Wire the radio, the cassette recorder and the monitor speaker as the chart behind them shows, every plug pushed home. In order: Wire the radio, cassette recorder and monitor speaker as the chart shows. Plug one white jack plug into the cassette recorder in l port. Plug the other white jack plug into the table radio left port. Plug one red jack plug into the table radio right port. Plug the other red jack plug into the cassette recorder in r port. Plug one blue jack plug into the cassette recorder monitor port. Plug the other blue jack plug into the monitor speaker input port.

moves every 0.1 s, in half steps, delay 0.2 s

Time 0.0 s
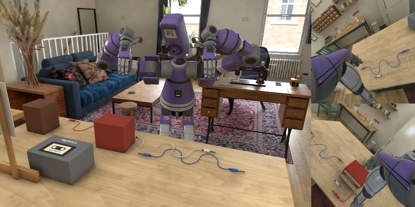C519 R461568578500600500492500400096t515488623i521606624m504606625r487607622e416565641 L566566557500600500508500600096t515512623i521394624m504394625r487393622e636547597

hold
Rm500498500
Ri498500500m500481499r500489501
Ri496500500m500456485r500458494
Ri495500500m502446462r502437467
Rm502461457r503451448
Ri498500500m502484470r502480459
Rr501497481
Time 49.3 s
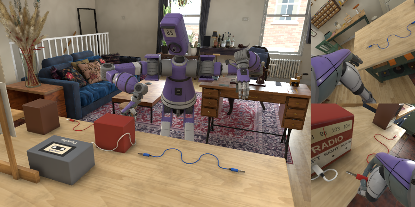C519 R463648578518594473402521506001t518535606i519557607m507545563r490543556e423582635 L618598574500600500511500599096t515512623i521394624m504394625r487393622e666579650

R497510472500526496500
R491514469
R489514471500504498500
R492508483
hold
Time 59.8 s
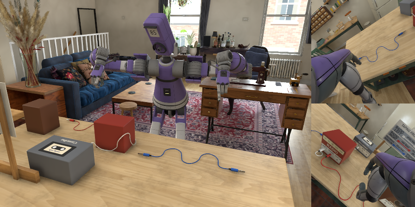C519 R412598599500600500478500402014t517527606i517567608m507543574r490540566e392580688 L582598561500600500522500598072t515512623i515395624m506457575r490460566e638579632

B513463473
B513462472
B514461473
B514460472
B514460471
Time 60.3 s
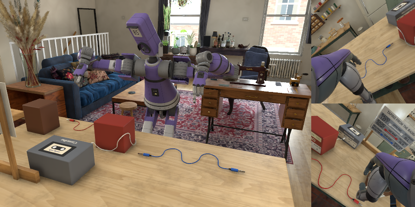C519 R383598609500600500468500405014t517527606i517567608m507543574r490540566e372580698 L549598553500600500532500595072t515512623i515395624m506457575r490460566e612579618

B514460471
B514460472
B514460472
B514461472
B514462473
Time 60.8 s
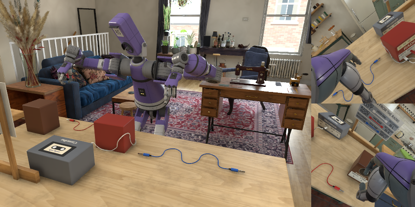C519 R354598621500600500459500409014t517527606i517567608m507543574r490540566e352580712 L512598549500600500541500591072t515512623i515395624m506457575r490460566e582579606

B513463474
B512465475
B512467476
B511469477
B510471479
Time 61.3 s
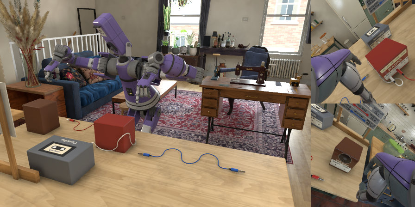C519 R331598634500600500451500413014t517527606i517567608m507543574r490540566e339580723 L482598548500600500549500587072t515512623i515395624m506457575r490460566e560579600

B510473481
B509476484
B508479485
B507482487
B506485489
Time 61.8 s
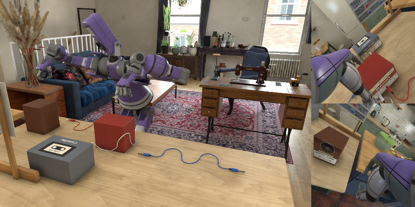C519 R311598647500600500444500417014t517527606i517567608m507543574r490540566e325580737 L456598550500600500556500583072t515512623i515395624m506457575r490460566e535579595

B504488491
B503491494
B502494496
hold
hold
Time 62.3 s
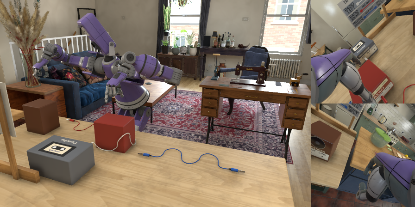C519 R304598653500600500442500419014t517527606i517567608m507543574r490540566e321580742 L446598551500600500558500581072t515512623i515395624m506457575r490460566e526579594

hold
hold
hold
L478510502500498500500t500497501i500507502
L454522506502498502500t500492501i500513501
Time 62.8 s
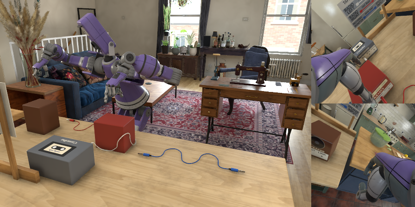C519 R304598653500600500442500419014t517527606i517567608m507543574r490540566e321580742 L446598551500600500558500581072t515512623i515395624m506457575r490460566e526579594

L433534512502496504500t500489501i500515498
L419542520502494504500t500488500i500511494
L411550533502494504500t500490497i500510486
L407554541502494504500t500490491i501511485
L410554543502494504500t500488483i501510489
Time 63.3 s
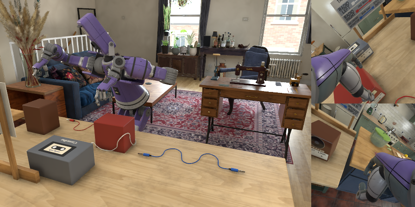C519 R304598653500600500442500419014t517527606i517567608m507543574r490540566e321580742 L428608555498600502555500584046t515497624i515416618m506457575r490460566e516576583

L410554543503492506500t500491486i501510496e416492440
L410554545501492506500t501489491i501506499e407494447
L410552545501494506500t501489497i500505500e399504449
L408556545502494504500t501493499i500501500e385512455
L412554543502492504500t500498499i501506498m500500498r500500499e384518465
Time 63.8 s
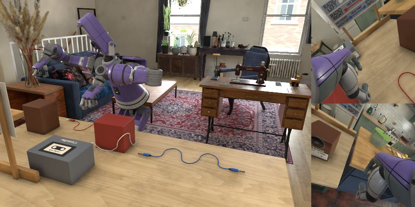C519 R304598653500600500442500419014t517527606i517567608m507543574r490540566e321579742 L405621566494600503550500587023t516481607i517429607m506457575r490460566e498574570

L414554550503492506500t500504500i500502500m500500499r500499500e385522475
L421556558503494506500t500499500e388530484
L430552569503494506500t501496500m500500501r500500501
L441550576502494504500
L450550587502494504500t500495498i501507498m500500499r500500499
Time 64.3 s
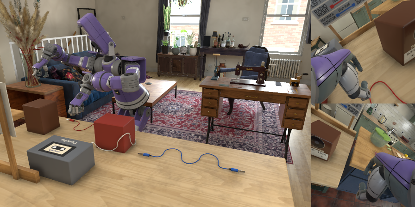C519 R304598653500600500442500419014t517527606i517567608m507543574r490540566e321580742 L381637581489599506544500590016t517476606i517432607m506457574r490459566e461581561

L457550593501494506500t500489496i502513495m500500497r500500497e394544524
L462546590501494506500t500499500i500501500m500500501r500500499
L469538575502494504500t500503502i499494502r500500501
L479528556502496502500
L486520540500498502500t500503501
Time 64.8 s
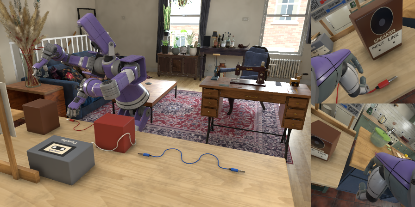C519 R304598653500600500442500419014t517527606i517567608m507543574r490540566e321580742 L369649604485599506538500592009t517470605i518437607m506457574r490460565e435594568

L492510521
hold
hold
hold
hold
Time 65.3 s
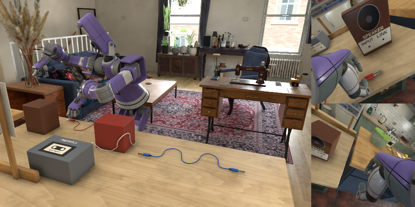C519 R304598653500600500442500419014t517527606i517567608m507543574r490540566e321580742 L367652609484599506537500593013t517473606i517433607m506457575r490460566e430597571

L498514500500496500500
L494526501502494500500e493512507
L494528501502494502500e495512507
L494524501t500497500i500502500
L498520502t500495500i500505500
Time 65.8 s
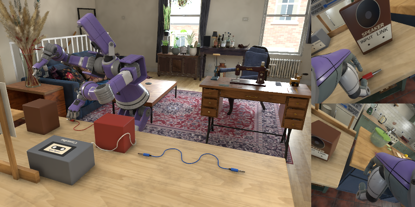C519 R304598653500600500442500419014t517527606i517567608m507543574r490540566e321580742 L366655609484598507535499594013t517473606i517433607m506457575r490460566e429599571

L498514500
L500510500i500505500
L500508500i500505500
Lt500499500i501505500
Lt500498500i501505500
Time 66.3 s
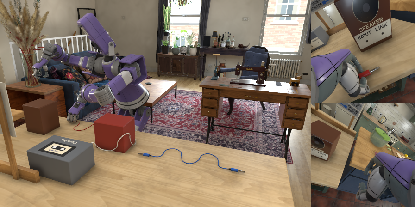C519 R304598653500600500442500419014t517527606i517567608m507543574r490540566e321580742 L366659609483598507534499594005t517468606i518440608m506457575r490460566e429601572

Lt501500500i500501500
Lt501493496i501507496m500500498r500500499
L500496500t502485491i503514490m500500497r500500497
L500490500t502479488i504519487m500500497
L500480500t502481489i504518488m500500497r500500497
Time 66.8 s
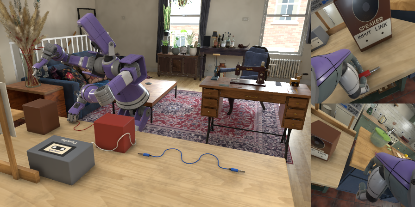C519 R304598653500600500442500419014t517527606i517567608m507543574r490540566e321580742 L366659609483598507534499594002t518466606i518443607m506457573r490459565e429601572

L500472500t502480489i504519488m500500497r500500497
L500466500m500500497
L500466500m500500497r500500497e494476497
L500476500e494480499
Li504519486m500500497r500499497
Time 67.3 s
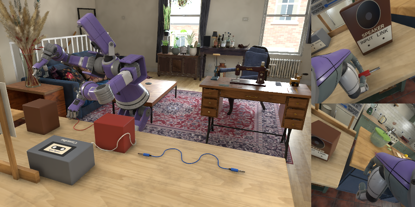C519 R304598653500600500442500419014t517527606i517567608m507543574r490540566e321580742 L366652609483598507534500594000t517465605i519443608m506457568r490459560e429597571

L500498500
Lm500500497r500499498
L502498496500498500500
L508490479500490500500
L518480458500478500500m500499499r500499499
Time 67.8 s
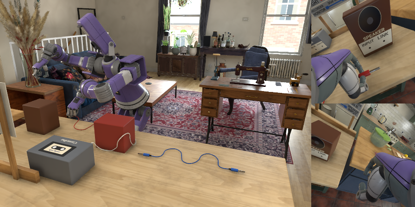C519 R304598653500600500442500419014t517527606i517567608m507543574r490540566e321580742 L366651609483598507534500594000t517465605i519443607m506457564r490458557e428596571

L530470435500466498500e528456479
L538464418500458498500e534426475
L541460404498450500500e542426476
L545462399498448500500e546438482
L545472399500450498500e553458483
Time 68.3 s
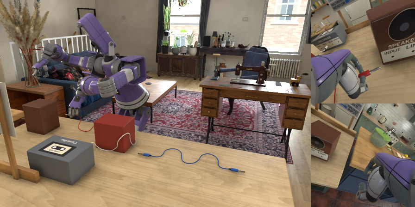C519 R304598653500600500442500419014t517527606i517567608m507543574r490540566e321580742 L374643591482598501501500600000t517465605i519443607m506456563r490457556e437584566

L546480395500448498500e557480485
L548488393500446498500e551496489
L548496393500448498500e547500492
L548502391498448500500e540502494
L548506391498448500500e530504497
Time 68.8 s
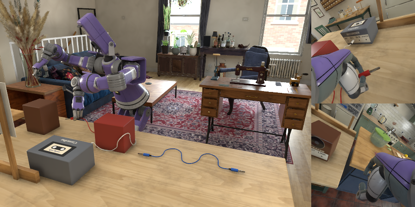C519 R304598653500600500442500419014t517527606i517567608m507543574r490540566e321580742 L386638566484599494460499591000t517465605i519443607m506456563r490457556e449579563

L546510395498448498500
L546518393500448498500
L545528397500450500500
L543532398498450500500
L539532406498452500500e480516502
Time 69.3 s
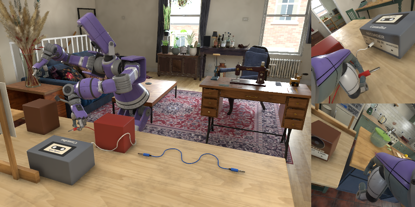C519 R304598653500600500442500419014t517527606i517567608m507543574r490540566e321579742 L400642534490599487419500558000t517465605i519443607m506456563r490457556e457582562

L534532418498458500500e474514502
L521530450498474500500
L510528477498488498500
L499518492
L498506498
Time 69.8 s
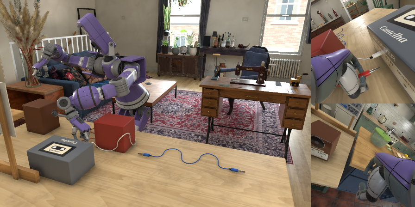C519 R304598653500600500442500419014t517527606i517567608m507543574r490540566e321580742 L408650517495599484405500531000t517465605i519443607m506456563r490457556e452587562

hold
hold
L495500494498502502500
L491500491
L491502489
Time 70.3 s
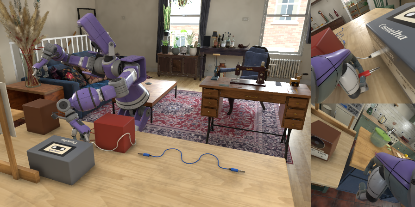C519 R304598653500600500442500419014t517527606i517567608m507543574r490540566e321580742 L408651516495599484405501531000t517465605i519443607m506456563r490457556e451587562

L491502489500502500500
L493500487
L495498486
L495500486
L495500486
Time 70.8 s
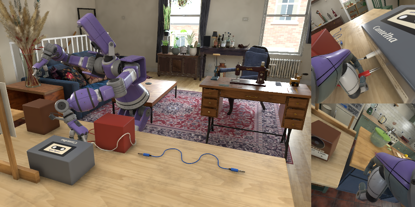C519 R304598653500600500442500419014t517527606i517567608m507543574r490540566e321580742 L405651512495598483405500532000t517465605i519443607m506456563r490457556e448588563

L495500486
L495500488
hold
L498500498t504481489m500499500
hold
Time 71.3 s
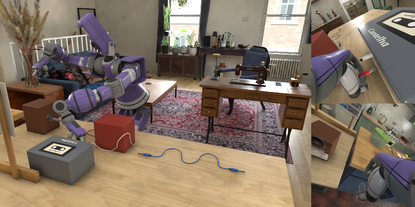C519 R304598653500600500442500419014t517527606i517567608m507543574r490540566e321580742 L404651509494598483405500532000t517465605i519443607m506456563r490457556e445588564

hold
hold
L499500494
L497500488
L495500486
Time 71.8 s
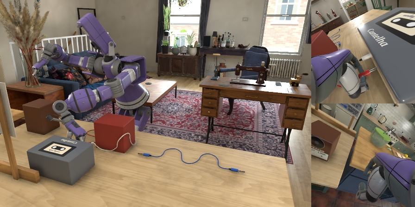C519 R304598653500600500442500419014t517527606i517567608m507543574r490540566e321580742 L404651509494598483405500532001t518465606i519443607m506455563r490457556e445588564

L493500485
L493500485
L493500487
L490498483
L490500479
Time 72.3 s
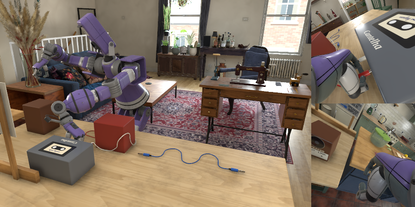C519 R304598653500600500442500419014t517527606i517567608m507543574r490540566e321580742 L403651507495598484405500532001t517465605i519443607m506455563r490457556e441589565

L490500475
L490500479
L493498485
Lt504481489
hold
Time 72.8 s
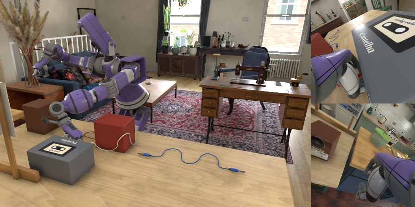C519 R305598653500600500442500419014t517527606i517567608m507543574r490540566e321580742 L402651504495599484405500532001t516465605i519443607m506455563r490457556e437590566

hold
L498500496t504485492i503516491
L500500500t502495498i501506498
L500500500500500500500t500501500i499500500
Lt500501500i500499500
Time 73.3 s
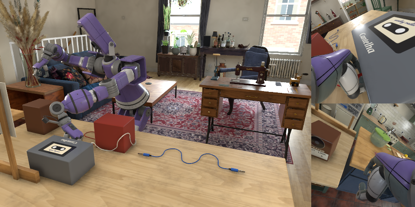C519 R304598653500600500442500419014t517527606i517567608m507543574r490540566e321580742 L402651504494598483405500532001t515465605i519443608m506455563r490457556e437590566

Lt500502500i500499499
L500498500t500503500i500499499
L500480504t500506501i499494499m500501502r500501502
L505458506500502502500t501507501i499492500m500501505r500501505
L517442506496508504500t501504500m500500506r500501505e552458481
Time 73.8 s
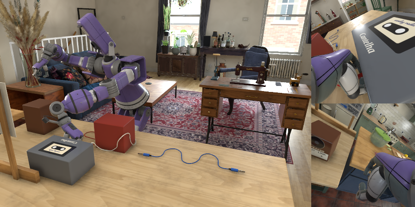C519 R304598653500600500442500419014t517527606i517567608m507543574r490540566e321580742 L402650504494598483405500532008t515469606i518439607m506455563r490458556e439589565

L535436505493514507500t502501500i500498500m500500506r500501506
L557424503489524511500m500500505r500501505
L571416503487534513500m500501504r500501504
L577410503485538515500m500501503
L579410503483538516500
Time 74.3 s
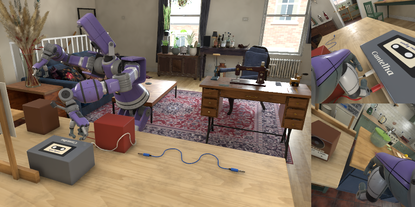C519 R304598653500600500442500419014t517527606i517567608m507543574r490540566e321580742 L410633505485596477411497545014t517473606i517433607m506456572r490459564e457580562

L581418502485538513500e640480537
L587430502487536509500e631492548
L595448501486536505500e626506562
L602466500486536501500
L610480500486536497500
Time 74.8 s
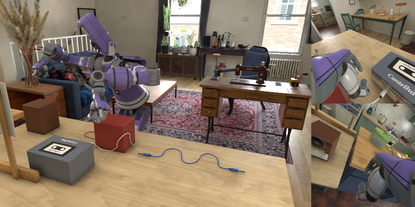C519 R304598653500600500442500419014t517527606i517567608m507543574r490540566e321579742 L435611505465589473435497576013t517473606i517433607m506457574r490460565e502574572

L614496499487536495500
L612510499489536493500
L608524500491538491500
L596544499495538490500e547524568
L584562498501538490500e529520552
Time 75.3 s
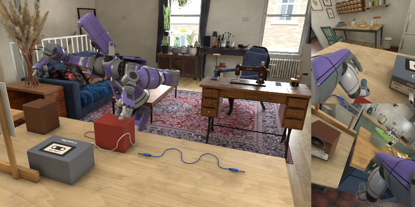C519 R304598653500600500442500419014t517527606i517567608m507543574r490540566e321579742 L464610506461589476464509593013t517473606i517433607m506457574r490460565e526581595

L574580497505538487500e519514532
L566590496507538487500e507504513
L566600498509538485500e500502500
L562594496509536485500e491502485
L558592497509534485500
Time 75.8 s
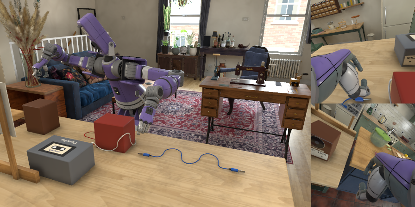C519 R304598653500600500442500419014t517527606i517567608m507543574r490540566e321580742 L484632506465593493499507600013t517473606i517433607m506457574r490460566e531584602

L550578497507530489500
L538560500505524491500
L524538500501516494500
L512520501502510496500
L504508500
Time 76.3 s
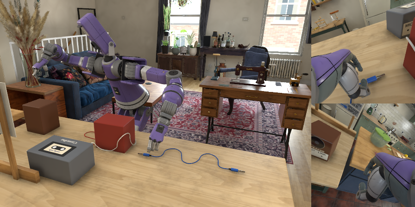C519 R304598653500600500442500419014t517527606i517567608m507543574r490540566e321580742 L496651506474596506524500597013t517473606i517433607m506457574r490460566e527584596

hold
hold
L484510503498500500500
L473520507
L474526506
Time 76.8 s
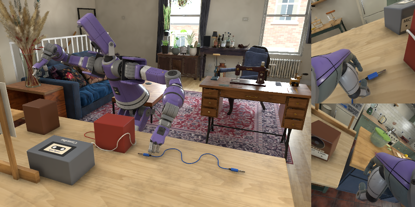C519 R304598653500600500442500419014t517527606i517567608m507543574r490540566e321580742 L497652506474596507526500597013t517473606i517433607m506457574r490460566e527584595

L484524503t500497500i500502500
L494520501t500495500i500505500
L498514500500500498500
L500510500i500505500
L500508500i500505500
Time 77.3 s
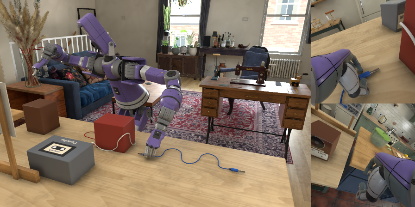C519 R304598653500600500442500419014t517527606i517567608m507543574r490540566e321580742 L492658507475597507526500597007t517469606i518437608m506457574r490460566e526584593

Lt500499500i500505500
Lt500498500i500505500
Lt500497500i500500499
Lt501493497i501507496m500500499r500500499
L500496500t502486492i503514491m500500497r500500497
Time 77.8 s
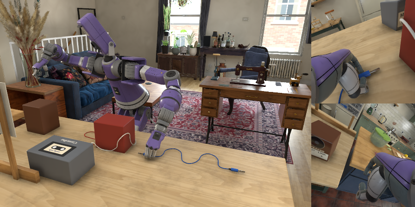C519 R304598653500600500442500419014t517527606i517567608m507543574r490540566e321580742 L492659507475597507526500597003t517467607i518441608m506457574r490460566e525584593

L500490500t503480487i504520487
L500480500m500500497r500500497
L500472500t502481488i504520487m500500497r500500497
L500464500m500500497
L500466500m500500497r500500497
